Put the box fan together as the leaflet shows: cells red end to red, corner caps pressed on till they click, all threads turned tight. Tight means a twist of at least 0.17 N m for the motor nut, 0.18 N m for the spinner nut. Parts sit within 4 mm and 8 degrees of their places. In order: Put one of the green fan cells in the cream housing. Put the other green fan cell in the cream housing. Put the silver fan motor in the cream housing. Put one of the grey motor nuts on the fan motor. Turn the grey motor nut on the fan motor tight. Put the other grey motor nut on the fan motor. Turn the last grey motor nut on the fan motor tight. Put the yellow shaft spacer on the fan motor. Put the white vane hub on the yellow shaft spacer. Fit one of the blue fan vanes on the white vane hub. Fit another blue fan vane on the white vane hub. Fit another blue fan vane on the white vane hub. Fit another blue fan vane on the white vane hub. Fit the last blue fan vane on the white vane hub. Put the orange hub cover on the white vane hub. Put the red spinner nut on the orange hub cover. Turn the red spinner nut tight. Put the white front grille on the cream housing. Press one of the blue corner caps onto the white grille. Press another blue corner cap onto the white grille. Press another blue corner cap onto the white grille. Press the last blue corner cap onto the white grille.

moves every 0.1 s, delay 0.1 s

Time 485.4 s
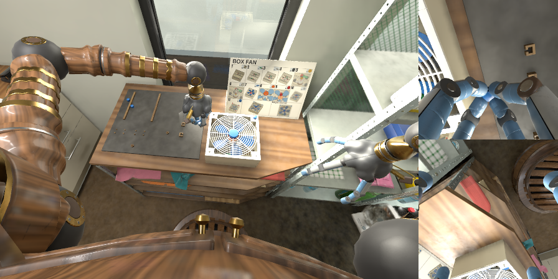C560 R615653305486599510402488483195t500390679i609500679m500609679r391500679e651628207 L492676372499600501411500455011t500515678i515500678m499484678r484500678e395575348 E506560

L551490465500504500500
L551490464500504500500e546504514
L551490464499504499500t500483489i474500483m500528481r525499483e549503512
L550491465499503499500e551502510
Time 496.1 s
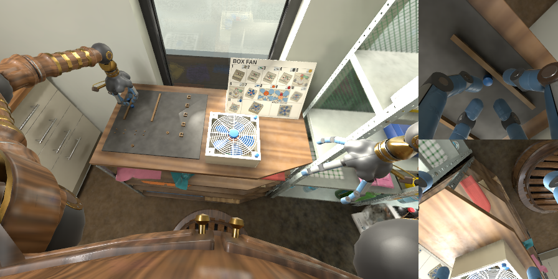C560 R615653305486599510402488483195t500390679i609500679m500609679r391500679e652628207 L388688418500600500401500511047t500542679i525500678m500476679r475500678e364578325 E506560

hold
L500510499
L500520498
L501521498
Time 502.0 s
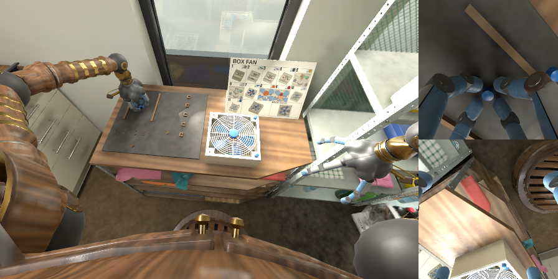C560 R615653305486599510402488483195t500390679i609500679m500609679r391500679e652628207 L400699417500600500401500511027t500523679i523500679m500477679r477500679e368583328 E506560

Lt500491495i485500493m500514493r514500493
Lt500485491i477500486m500522486r523500486
Lt500482489i471500481m500527482r529500481
Lm500527482
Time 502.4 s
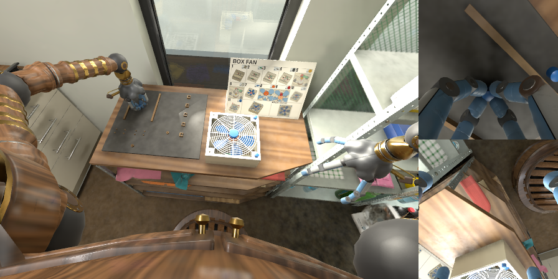C560 R615653305486599510402488483195t500390679i609500679m500609679r391500679e652628207 L400699417500600500401500511012t500516677i516500678m500484677r484500678e368583328 E506560

Lt500483489
Li472500481
Lt500483490
hold
L500495499
L500486499
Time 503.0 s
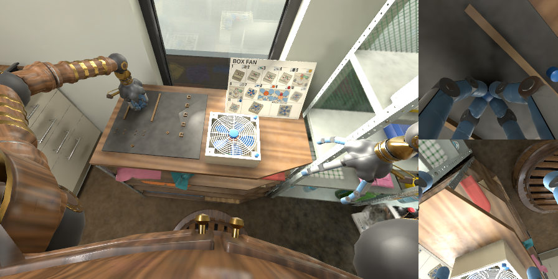C560 R615653305486599510402488483195t500390679i609500679m500609679r391500679e652628207 L400699417500600500401500511012t500515677i515500678m500484677r484501677e368583328 E506560

L509481496
L525481491
L542482487e505487507
L553482485e510485512
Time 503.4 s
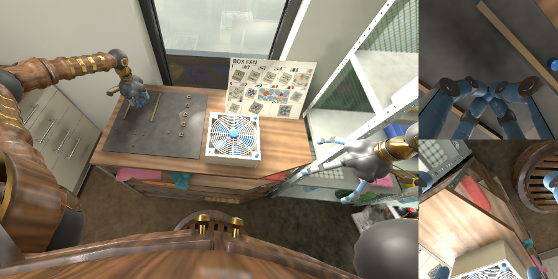C560 R615653305486599510402488483195t500390679i609500679m500609679r391500679e652628207 L405692416500600500401500511012t500515677i515500678m500484677r484501677e367579328 E506560

L559483483e513489513
L560483482e515490514
L560483481e519490517
L560483481m501526483r528499481e522493518
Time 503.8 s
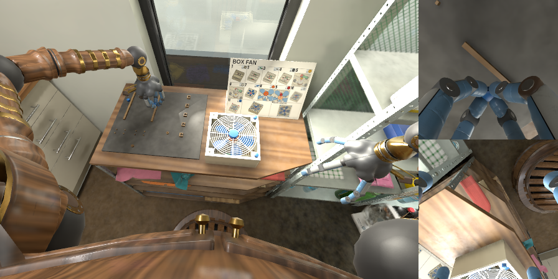C560 R615653305486599510402488483195t500390679i609500679m500609679r391500679e651628207 L430685409500600501401500511011t500515677i515500678m500484677r484501677e371573333 E506560

L560483482e525495519
L560484482e526494519
L560483482e528495519
L559482482e531495519
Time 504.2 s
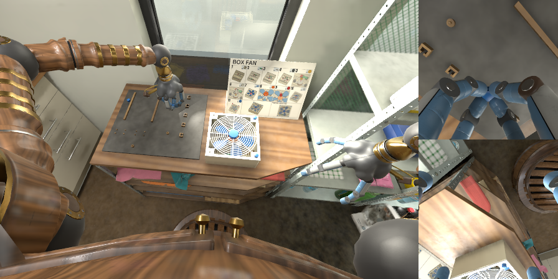C560 R615653305486599510402488483195t500390679i609500679m500609679r391500679e651628207 L457678401500600500401500511011t500515677i515500678m500484677r485500677e381569341 E506560

L559482482e534495519
L559484482e539496520
L559484482e539498518
L557483483e539496516
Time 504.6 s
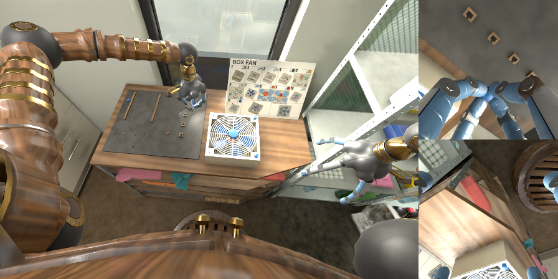C560 R615654305486599510402488483195t500390679i609500679m500609679r391500679e651628207 L484670394500600500401500511011t500515677i515500678m500484677r485500677e396566349 E506560

L547489486e536498513
L532499490e528505509
L516504493e516506505
Re502499502 L505502497
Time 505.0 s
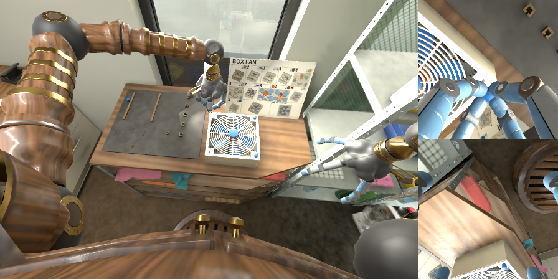C560 R614653305486598510402488483195t500390679i609500679m500609679r391500679e651628207 L505666388499600500401499511011t500515677i515500678m500484677r485500677e411565355 E506560

hold
hold
hold
hold
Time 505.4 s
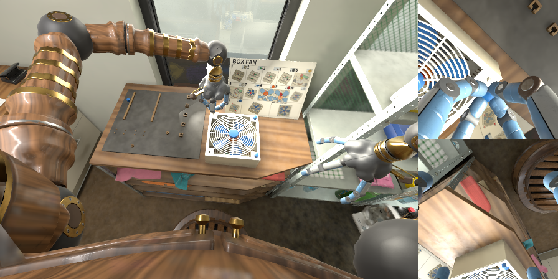C560 R615653305486599510402488483195t500390679i609500679m500609679r391500679e651627207 L507667387500600500401500511011t500515677i515500678m500484677r485500677e412565356 E506560

hold
L498499499
hold
hold
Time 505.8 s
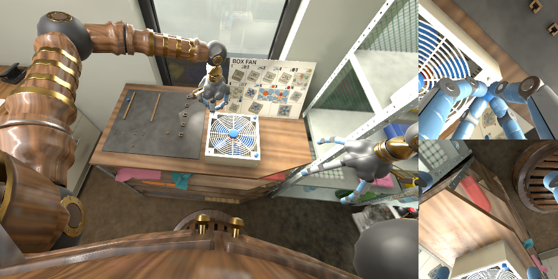C560 R615653305486598510402488483195t500390679i609500679m500609679r391500679e651627207 L507667387500600500401500511011t500515677i515500678m500484677r485500677e412565356 E506560

hold
L499510500
L499520500i471500480r528498481
L499520500
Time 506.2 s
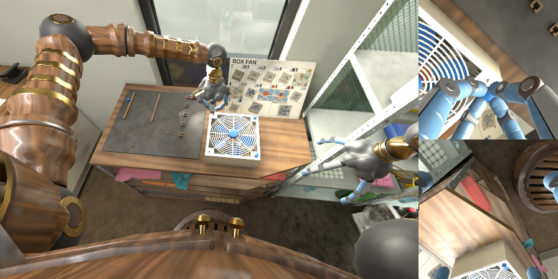C560 R615653305486598510402488483195t500390679i609500679m500609679r391500679e651627207 L507670388500600500401500511011t500515677i515500678m500484677r485500677e412566356 E506560

L499514500
L500509499
L500506498r528499481
L499506499
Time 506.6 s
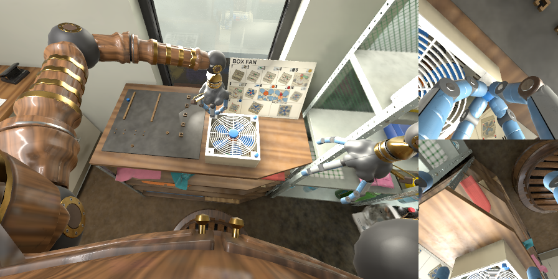C560 R615653305486599510402488483195t500390679i609500679m500609679r391500679e651627207 L507676388500600500401500511011t500515677i515500678m500484677r485500677e413571356 E506560

L499507499m500525484
L499507499
L499508499
L499508499
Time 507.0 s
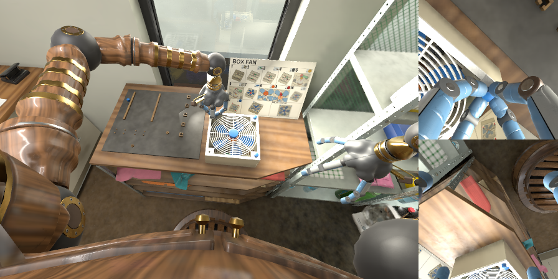C560 R615653305486598510402488483195t500390679i609500679m500609679r391500679e651627207 L507678388500600500401500511011t500515677i515500677m500484677r485500677e414573356 E506560

Lt500483489i472500481m500527482r528500482
hold
hold
L498501499
L498497499
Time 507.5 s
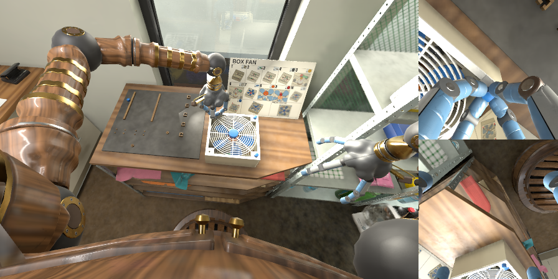C560 R615653305486598510402488483195t500390679i609500679m500609679r391500679e651627208 L507678389500600500401500511011t500515677i515500677m500484677r485500677e414573356 E506560

L498497499e502496501
L499497499
hold
hold
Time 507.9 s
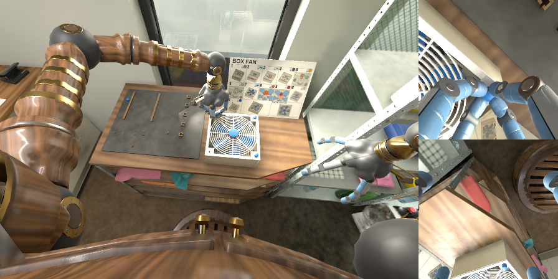C560 R615653305486599510402488483195t500390679i609500679m500609679r391500679e651627207 L507677388500600500401500511011t500515677i515500677m500484677r484500678e414572356 E506560

Lt500487492i478500487m500521487r522500486
Lt500496498i492500496m500507496r508500496
Lt500501500i501500500m500499500r499500500
Lt500501500r499500500
Lt500501499i501500499m500499499r499500499
Lt500502499i501500499m500499499r498500499
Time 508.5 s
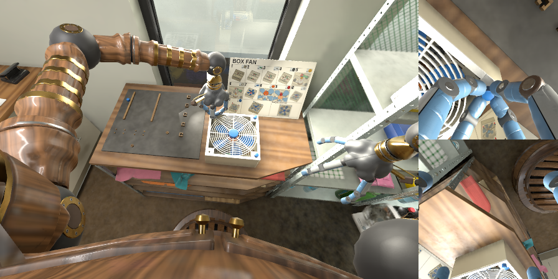C560 R615653305486598510402488483195t500390679i609500679m500609679r391500679e651627207 L507677388500600500401500511016t500517678i518500679m500482678r482500678e414572356 E506560

Lt500505500i505500500m500496500r495500500
Lt500505501i506500500m500495501r494500501
Lt500504501i505500501
Lt500502501m500497501
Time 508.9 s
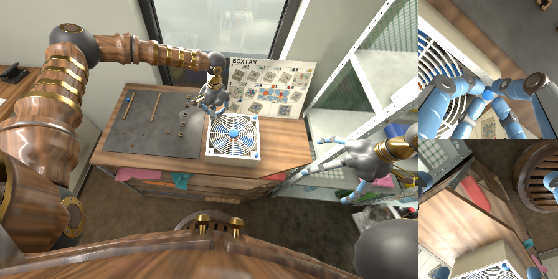C560 R615653305486598510402488483195t500390679i609500679m500609679r391500679e651627207 L507677388500600500401500511024t500522677i522500678m500479678r478500678e414572356 E506560

Lt500502501
Lr499500500
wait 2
L499497499i501500500
L499491499
L498483499
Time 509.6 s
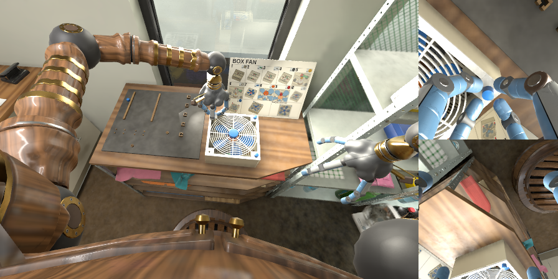C560 R615653305486598510402488483195t500390679i609500679m500609679r391500679e651627207 L507677388500600500401500511029t500525679i524500679m500476679r475500679e414571356 E506560

L499478499
L499477499
L499485499
hold
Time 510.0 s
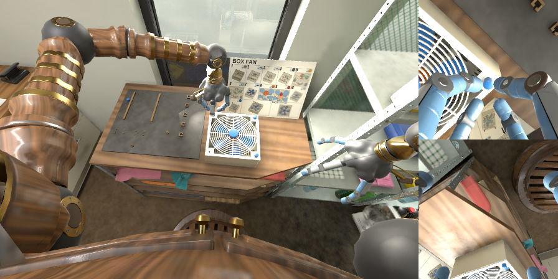C560 R615653305486598510402488483195t500390679i609500679m500609679r391500679e651627207 L507668388500600500401500511029t500525679i525500679m500476679r475500679e412567356 E506560

hold
hold
hold
hold
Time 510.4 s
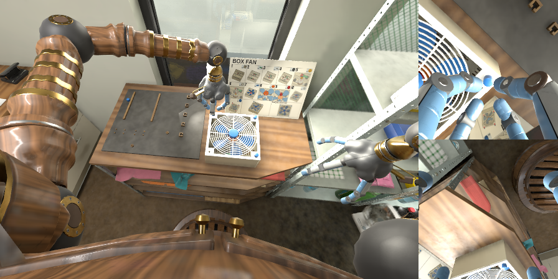C560 R615653305486598510402488483195t500390679i609500679m500609679r391500679e651627207 L507667388500600500401500511029t500525679i525500679m500476679r475500679e412567356 E506560

Lm500495499
hold
Lm500495499
Lm500495499
Lm500494500
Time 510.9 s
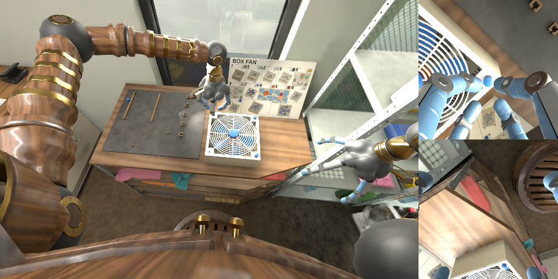C560 R615653305486598510402488483195t500390679i609500679m500609679r391500679e651627207 L507667388500600500401500511034t500525679i525500679m500471677r475500679e412567356 E506560

Lm500493501
Lm500492501
Lm500492501
Lm500491501
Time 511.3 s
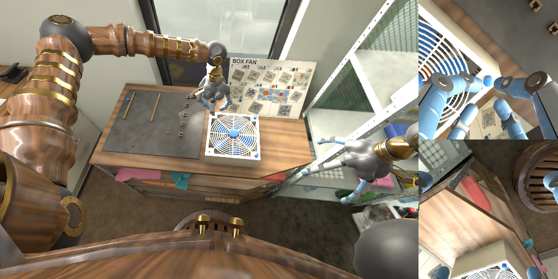C560 R615653305486598510402488483195t500390679i609500679m500609679r391500679e651627207 L507667388500600500401500511043t500525679i525500679m500463678r475500679e412567356 E506560

Lm500494501
hold
hold
L484501504e493498498
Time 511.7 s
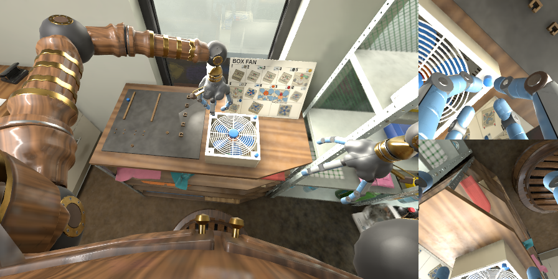C560 R615653305486598510402488483195t500390679i609500679m500609679r391500679e651627207 L507667388500600500401500511049t500525679i525500679m500456679r475500679e412567356 E506560

L467503510e480497494
L453505515e468501489
L445507517e464504486
L441507519e465502485
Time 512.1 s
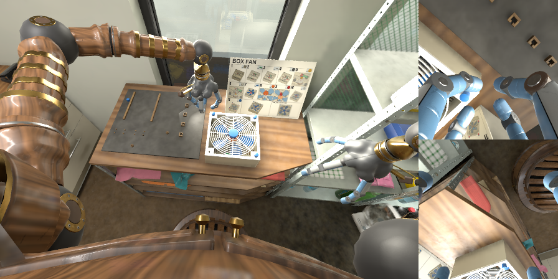C560 R614653305486598510402488483195t500390679i609500679m500609679r391500679e651628207 L491669393500600500401500511050t500525679i525500679m500456679r475500679e403566353 E506560

L441508519e467503484
L442507519e468504483
L442507519e472504484
L441508519e476504485
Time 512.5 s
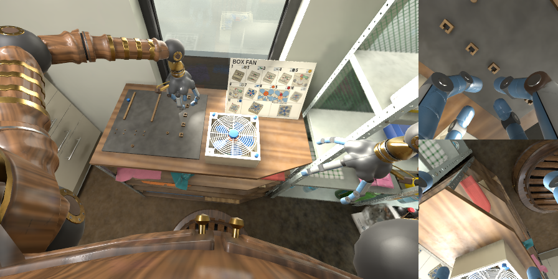C560 R615653305486598510402488483195t500390679i609500679m500609679r391500679e651627207 L466673402500600500401500511050t500525679i525500679m500456679r475500679e387567345 E506560

Re501499503 L441507519e477504485
L441508518e480504486
L441508518e482507486
L441505520e486507489
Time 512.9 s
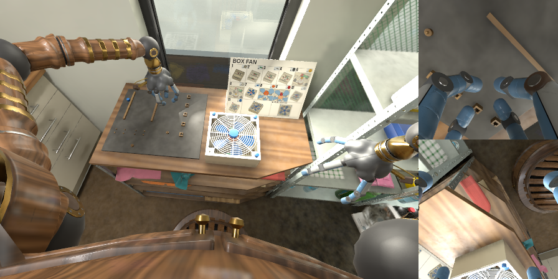C560 R615653305486598510402488483195t500390679i609500679m500609679r391500679e652627207 L439677410500600499401501511050t500525679i525500679m500456679r475500679e376568337 E506560

L441507519e489509491
L442508518501501500500e490510491
L442507519e493509493
L442508519e498510497
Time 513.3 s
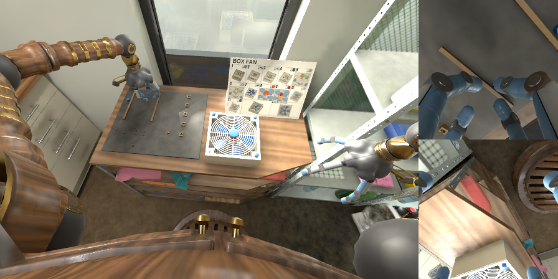C560 R615653305486599510402488483195t500390679i609500679m500609679r391500679e652627207 L413680419501600500401501512050t500525679i525500679m500456679r475500679e370572332 E506560

L442507519e502512501
L444506519e505514503
L449508517e508515505
L463511511
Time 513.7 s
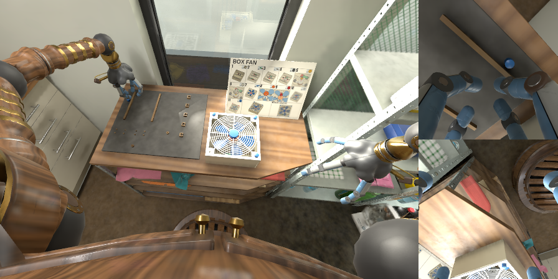C560 R615653305486599510402488483195t500390679i609500679m500609679r391500679e652627207 L387684428501600499401502512050t500525679i525500679m500456679r475500679e370578331 E506560

L478512506
L491507503
hold
hold
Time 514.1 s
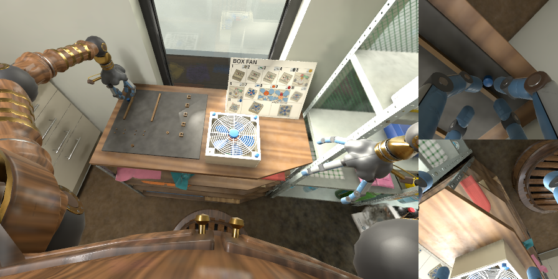C560 R615653305486599510402488483195t500390679i609500679m500609679r391500679e652627207 L378688430501600500401501512050t500525679i525500679m500456679r475500679e372583332 E506560

L501499499500500501500
hold
hold
hold
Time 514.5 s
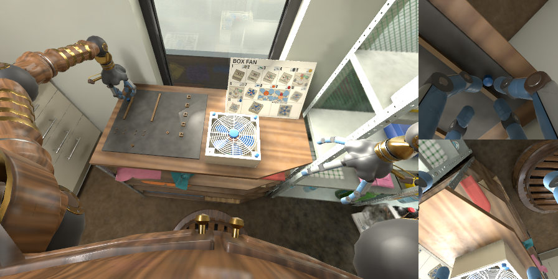C560 R615653305486599510402488483195t500390679i609500679m500609679r391500679e652627207 L378688431500600500401500512050t500525679i525500679m500456679r475500679e373582332 E506560

hold
hold
L501498499
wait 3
L500510498
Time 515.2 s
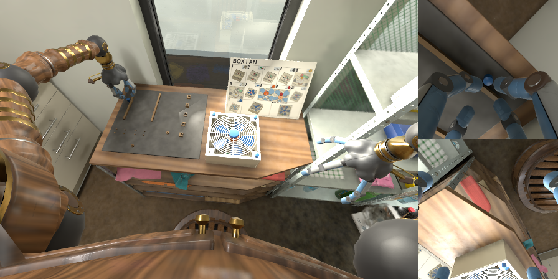C560 R615653305486599510402488483195t500390679i609500679m500609679r391500679e652627207 L379688431500600500401500512050t500525679i525500679m500456679r475500679e373582332 E506560

L500520498
L501521499
L500516499
L500512499
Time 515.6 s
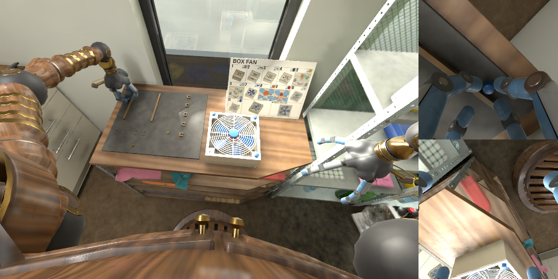C560 R615653305486599510402488483195t500390679i609500679m500609679r391500679e652627207 L379696431500600500401500512050t500525679i525500679m500456679r475500679e375587333 E506560

L501509498e507505504
L500504499
hold
hold
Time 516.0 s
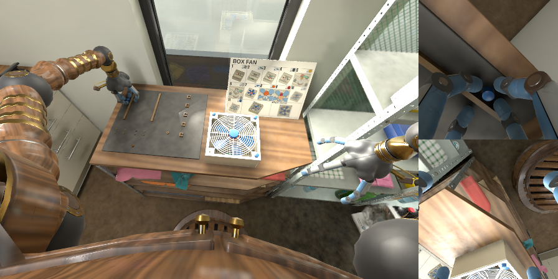C560 R615653305486599510402488483195t500390679i609500679m500609679r391500679e652627207 L379700431500600500401500512050t500525679i525500679m500456679r475500679e377589334 E506560

hold
Li495500500r505500500
hold
Li495500500r505500500
Li495500500r505500500
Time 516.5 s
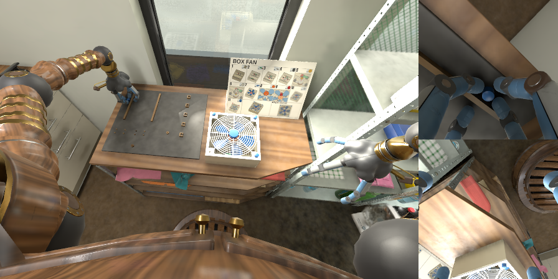C560 R615653305486599510402488483195t500390679i609500679m500609679r391500679e652627207 L379699431500600500401500512050t500525679i521500679m500456679r479500679e377589334 E506560

Li495500500r505500500
Li495500500r505500500
Li496500499r505499499
Li494501499r505499499
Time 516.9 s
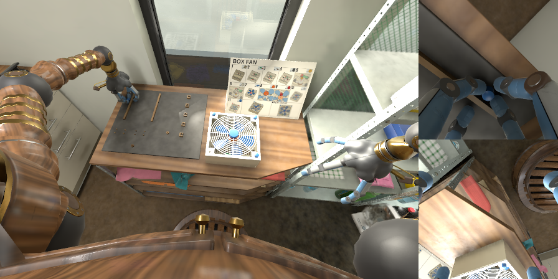C560 R615653305486599510402488483195t500390679i609500679m500609679r391500679e652627207 L379699431500600500401500512050t500525679i517500680m500456679r483500680e377589334 E506560

Li493501498r507499498
Li492501497r508499497
Li491501496r509500496
Li490501495r509500495
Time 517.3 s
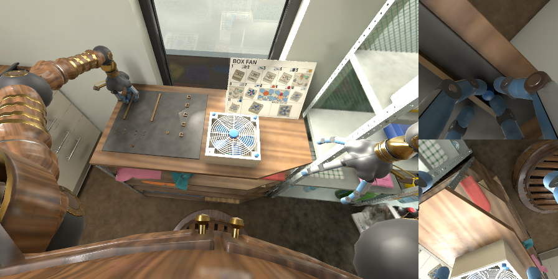C560 R615653305486599510402488483195t500390679i609500679m500609679r391500679e652627207 L379699431500600500401500512049t500525679i517500681m500456679r484500681e376589334 E506560

L501499498i491501495
L501493498
L502486499
L512486499
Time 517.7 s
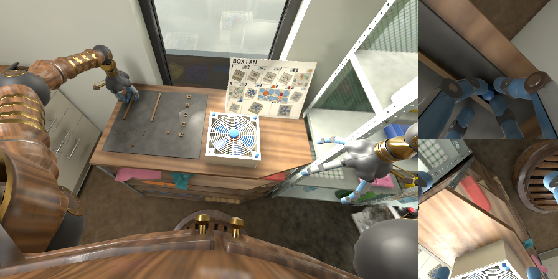C560 R615653305486599510402488483195t500390679i609500679m500609679r391500679e652627207 L379697430500600500401500512049t500525679i516501680m500456679r484500680e376588333 E506560

L524492498
L532498497e506496506
L535502497e508497506
L529505498e510502507
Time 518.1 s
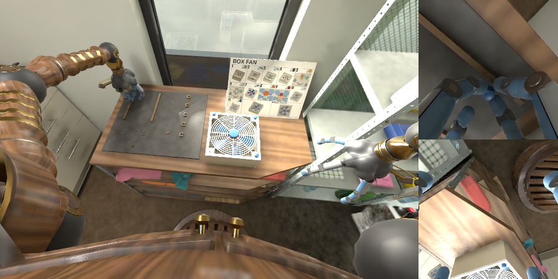C560 R615653305486599510402488483195t500390679i609500679m500609679r391500679e652627207 L390695430500600500401500512049t500525679i516502680m500456679r484500680e375585334 E506560

L519507498
L508507498
L502506499
L500503499
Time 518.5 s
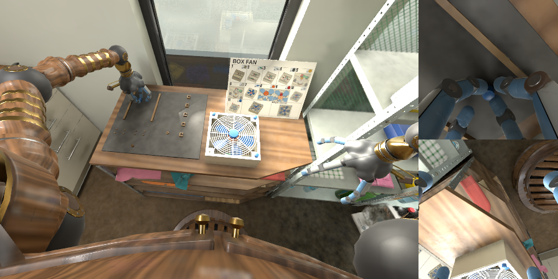C560 R615653305486599510402488483195t500390679i609500679m500609679r391500679e652627207 L397698430500600500401500512049t500525679i516502680m500456679r484500680e378586335 E506560

L500501499
hold
hold
Li505500500m500505501r495500500
hold
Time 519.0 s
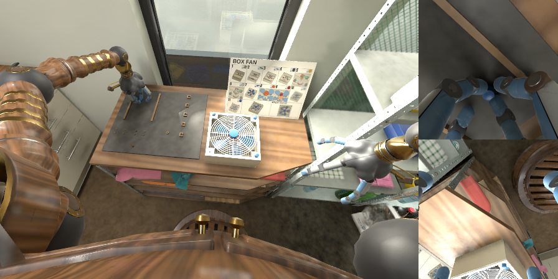C560 R615653305486599510402488483195t500390679i609500679m500609679r391500679e652627207 L397699430500600500401500512049t500525679i516502680m500456679r484500680e378587335 E506560

Li505500500m500505501r495500500
Li505500500m500505501r495500500
Li504499500m500505501
Lm500505500
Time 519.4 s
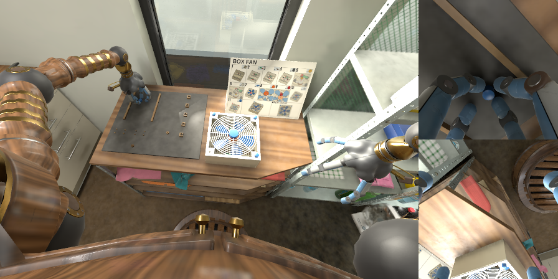C560 R615653305486599510402488483195t500390679i609500679m500609679r391500679e652627207 L397699430500600500401500512044t500525679i522501680m500461680r478500680e378587335 E506560

Lm500505500
Li500499499m500506500
Lm500507499r499500499
Lm500507499
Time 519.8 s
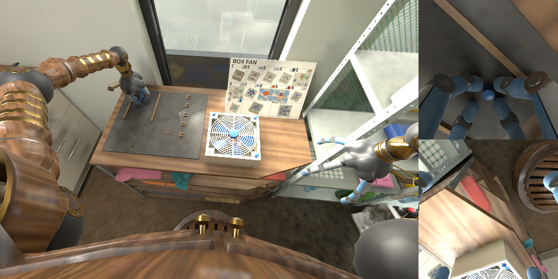C560 R615653305486599510402488483195t500390679i609500679m500609679r391500679e652627207 L397699430500600500401500512038t500525679i524500680m500467681r476500680e378587335 E506560

Lm500509498
Li501500500m500505498
Lt500498500i497500500m500504499r503500500
Lt500492500i491500500m500507500r509500500
